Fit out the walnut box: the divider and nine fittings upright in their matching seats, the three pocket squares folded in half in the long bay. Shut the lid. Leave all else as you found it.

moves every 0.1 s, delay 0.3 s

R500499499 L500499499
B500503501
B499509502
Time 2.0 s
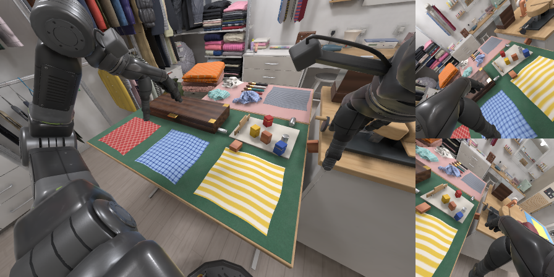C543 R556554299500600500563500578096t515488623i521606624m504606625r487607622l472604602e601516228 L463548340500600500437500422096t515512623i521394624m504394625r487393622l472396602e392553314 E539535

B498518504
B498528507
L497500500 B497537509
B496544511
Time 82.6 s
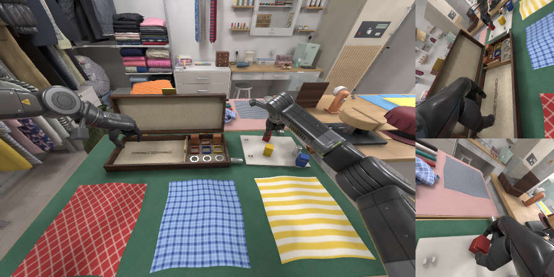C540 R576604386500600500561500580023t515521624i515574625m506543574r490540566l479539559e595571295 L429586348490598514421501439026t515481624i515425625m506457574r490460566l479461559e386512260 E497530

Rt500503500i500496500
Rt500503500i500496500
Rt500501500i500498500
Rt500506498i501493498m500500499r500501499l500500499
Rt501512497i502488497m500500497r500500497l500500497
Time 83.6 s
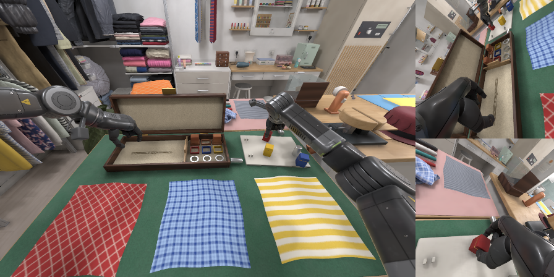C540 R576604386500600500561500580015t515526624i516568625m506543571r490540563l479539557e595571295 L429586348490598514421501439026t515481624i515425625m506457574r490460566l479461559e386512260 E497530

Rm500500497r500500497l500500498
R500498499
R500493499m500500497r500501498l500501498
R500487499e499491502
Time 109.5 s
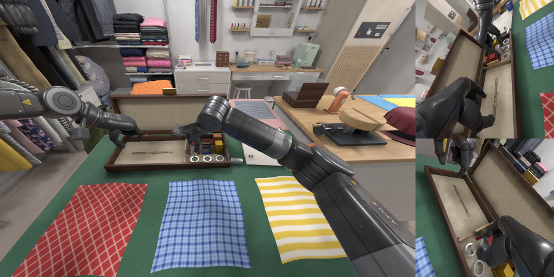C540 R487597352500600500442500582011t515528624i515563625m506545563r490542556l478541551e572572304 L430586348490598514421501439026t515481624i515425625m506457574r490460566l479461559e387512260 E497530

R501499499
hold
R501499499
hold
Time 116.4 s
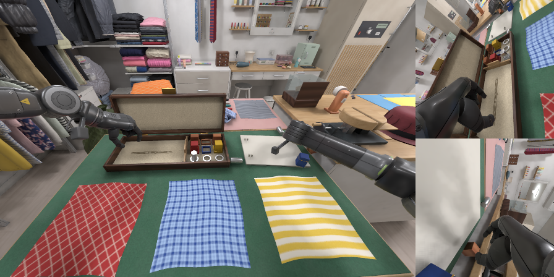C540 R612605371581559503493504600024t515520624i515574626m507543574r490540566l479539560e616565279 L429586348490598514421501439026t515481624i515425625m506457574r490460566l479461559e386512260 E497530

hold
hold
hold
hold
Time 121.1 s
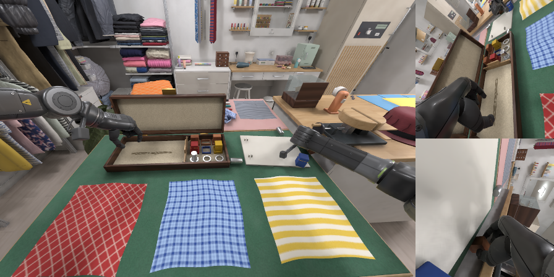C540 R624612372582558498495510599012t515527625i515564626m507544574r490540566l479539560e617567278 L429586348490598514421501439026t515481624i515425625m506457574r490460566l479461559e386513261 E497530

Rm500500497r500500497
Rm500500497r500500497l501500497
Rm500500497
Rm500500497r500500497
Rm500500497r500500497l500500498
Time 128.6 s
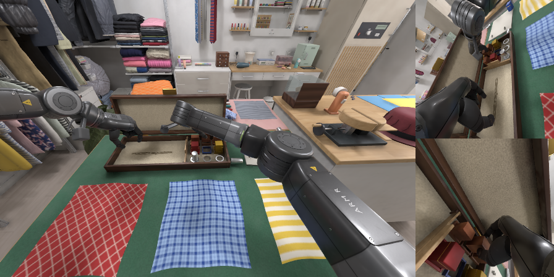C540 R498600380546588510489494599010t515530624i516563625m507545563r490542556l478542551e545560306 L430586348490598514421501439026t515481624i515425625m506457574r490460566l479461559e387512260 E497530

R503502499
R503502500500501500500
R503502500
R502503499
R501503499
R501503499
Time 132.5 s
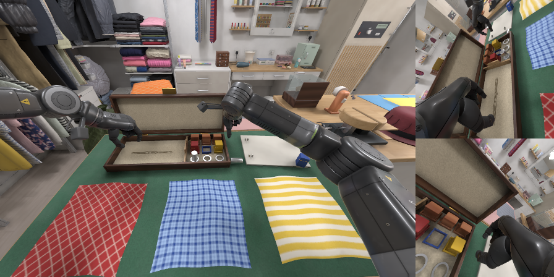C540 R526589368507600502508498600018t515524625i515570626m506543574r490540566l479539560e585562301 L429586348490598514421501439026t515481624i515425625m506457574r490460566l479461559e386512260 E497530

R550502484499506500500t500498500i500502500
R551503484500507500500
R550502485500506500500t500498500i500502500
R551502485499506500500
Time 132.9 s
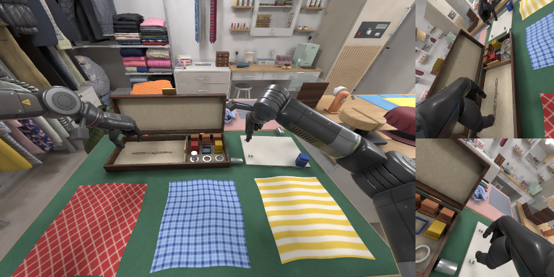C540 R545590363500600501516499599020t515522625i515571626m506543574r490540566l479539560e602564292 L429586348490598514421501439026t515481624i515425625m506457574r490460566l479461559e386513260 E497530

R550502485499506500500t500498500i500502500
R551502485500506499500i500501500
R550502485500506499500t500498500i500502500e525494466
R550502485500506500500
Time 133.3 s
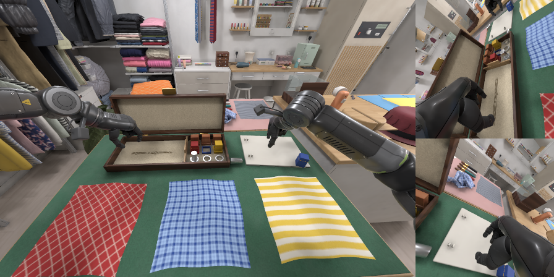C540 R566591356499600500525500597023t515520625i515573626m506543574r490540566l479539560e616565280 L429586348490598514421501439026t515481624i515425625m506457574r490460566l479461559e386513260 E497530

R546505486500506500500t500498500
R540510487500505500500
R527516491500503500500
R512522496
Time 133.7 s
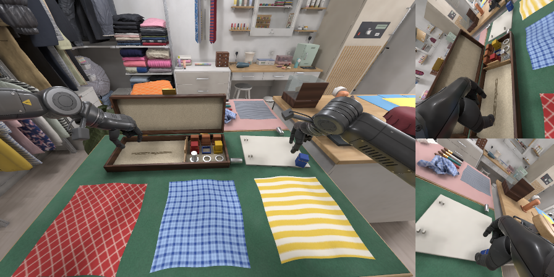C540 R587592350500600500534500594026t515519625i515575626m506543574r490540566l479539560e626564266 L429586348490598514421501439026t515481624i515425625m506457574r490460566l479461559e386513261 E497530

R503523498
R499517499
R499509499
hold
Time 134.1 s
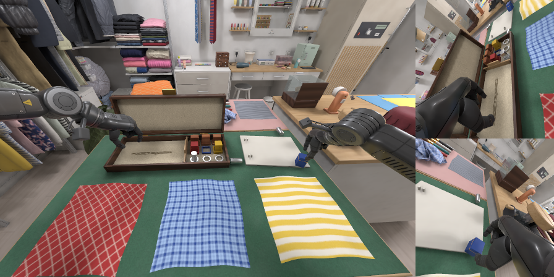C540 R599599347499600500538500592027t515517624i515576626m506543574r490540566l479539560e630564256 L429586348490598514421501439026t515481624i515425625m506457574r490460566l479461559e386513261 E497530

hold
R500499499
hold
hold
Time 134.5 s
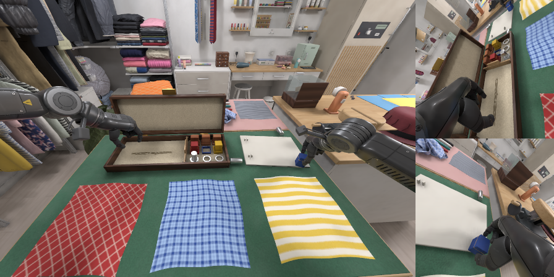C540 R599605347500600500538500592027t515517624i515576626m506543574r490540566l479539560e631565256 L429586348490598514421500439026t515481624i515425625m506457574r490460566l479461559e386513261 E497530

hold
R499499499
R498499499
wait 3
R499498500t500506500i500494500
hold
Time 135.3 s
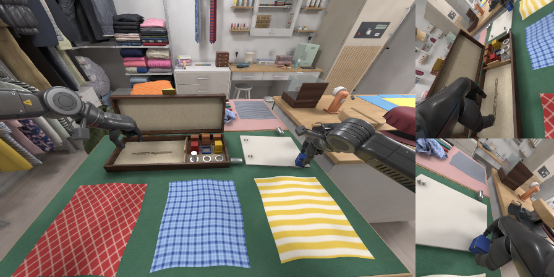C540 R599605347500600500538500592027t515517624i515576626m506543574r490540566l479539560e631565256 L429586348490598514421500439026t515481624i515425625m506457574r490460566l479461559e386513261 E497530

Ri500494500
R499499499t500505500i500494500
Rt500504500i500494500
Rt500501500i500496500
Rt501504499i501494498m500500499r500500499
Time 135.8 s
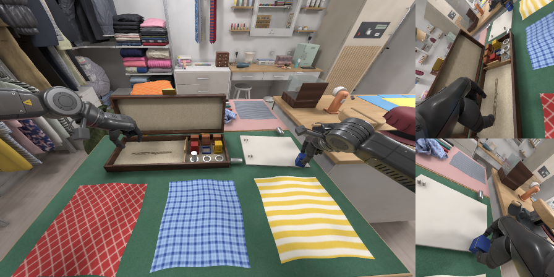C540 R599605347500600500538500592018t515523625i515569626m506543574r490540566l479539560e630565256 L429586348490598514421500439026t515481624i515425625m506457574r490460566l479461559e386513261 E497530

R500496499t501510498i501490497m500500497r500500497l500500498
R500490499t501514496i501487496
R500481499m500500497r500500497l501500497
R499472499t501514497i502487497m500500497r500500497l501501497
R495466500m500500497r500500497
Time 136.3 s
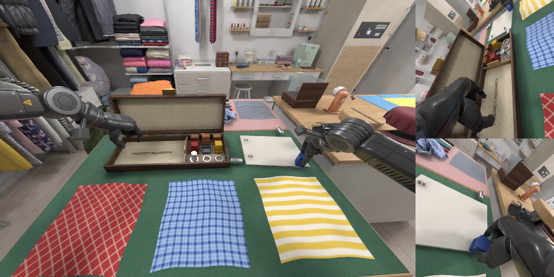C540 R599605347500600500538500592016t515524625i515567625m506543573r490540565l479539559e630565256 L429586348490598514421500439026t515481624i515425625m506457574r490460566l479461559e386513261 E497530

R489464501500499500500m500500497r500500497l500500498
R476471504500497500500m500500497r500500497l500500498e491495520
R461485507500495500500e486498527
R449495509500494500500m500500497r500501497l500501498e481502533
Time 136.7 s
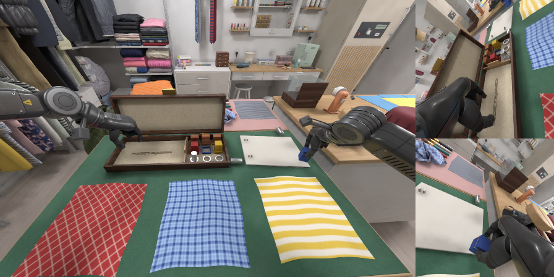C540 R598595347500600500538500592015t515525624i515567626m507544569r490540561l479540555e630563258 L429586348490598514421500439026t515481624i515425625m506457574r490460566l479461559e386513261 E497530

R446498509500493500500e478504534
R446498509500493500500e475503534
R446498510500493500500m500501498r499501499l500501499e472502534
R446499509500494500500e470502533
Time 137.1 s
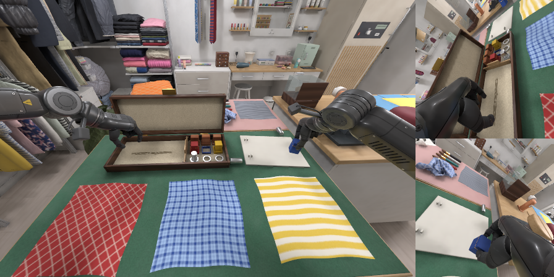C540 R584587350499600500532500595015t515525624i515567626m507544566r490540558l479540553e625562268 L429586348490598514421500439026t515481624i515425625m506457574r490460566l479461559e386513261 E497530

R446499509500493500500e469502531
R447499510500493500500m500501499r500502499l500501499e467501530
R447498510501493500500e465500528
R447499509501493501500e463500526
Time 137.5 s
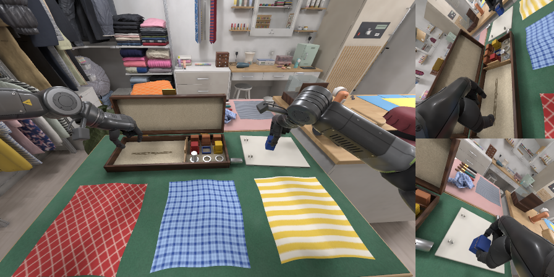C540 R561587354500600500523500597016t515525624i515567626m507544563r490541557l478541552e614564282 L429586348490598514421500439026t515481624i515425625m506457574r490460566l479461559e386513261 E497530

R447498509500493501500e461498524
R447499509500493500500e460497522
R446498509501493500500
R447499509501494500500
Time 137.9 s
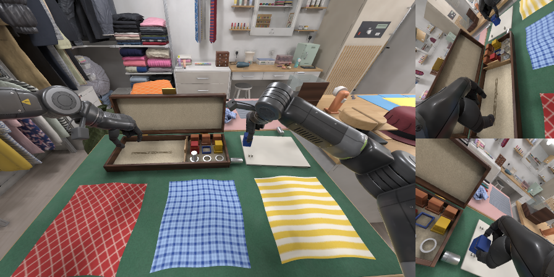C540 R539587359500600500513500599016t515525624i515567626m507545562r490543556l478542551e600563294 L429586348490598514421500439026t515481624i515425625m506457574r490460566l479461559e386512260 E497530

R448498509501494501500
R454504508500494501500
R464513506500495500500
R479522503501497500500
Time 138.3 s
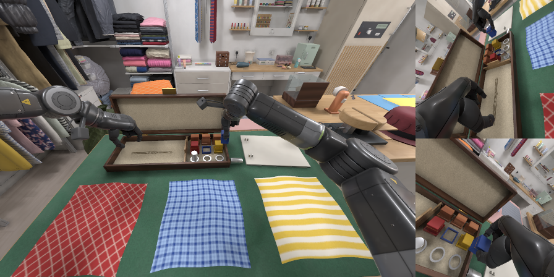C540 R516587363500600500503500600016t515525624i515567626m507545562r490543556l478542551e582562302 L429586348490598514421501439026t515481624i515425625m506457574r490460566l479461559e387512260 E497530

R492527501e496512499
R500525500
R502518499
R501510499
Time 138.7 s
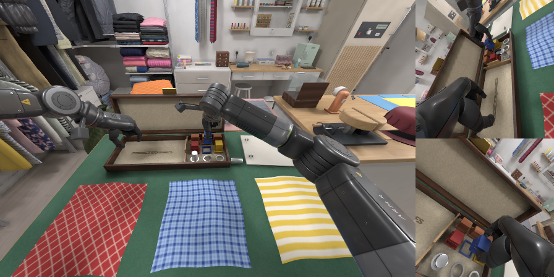C540 R500592366500600499496501600016t515525624i515567626m507545562r490543556l478542551e570564306 L430586348490598514421501439026t515481624i515425625m506457574r490460566l479461559e387512260 E497530

hold
R501500499
hold
hold
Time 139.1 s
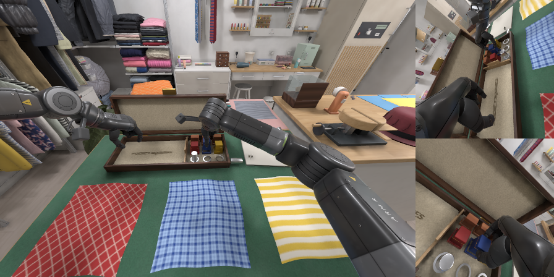C540 R500601367500600500496500600016t515525624i515567626m507545562r490543556l478542551e570568305 L430586348490598514421501439026t515481624i515425625m506457574r490460566l479461559e387512260 E497530

hold
hold
R501498499
hold
R502498499
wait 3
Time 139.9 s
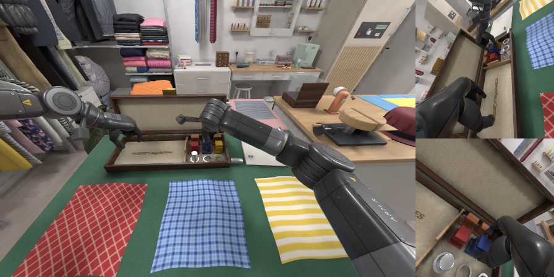C540 R500601367499600500496500600016t515525624i515567626m507545562r490543556l478542551e570568305 L430586348490598514421501439026t515481624i515425625m506457574r490460566l479461559e387512260 E497530

R500499499500499500500
R499499498500498500500
R499500497500498500500
R500501498
R501503499
R501504499
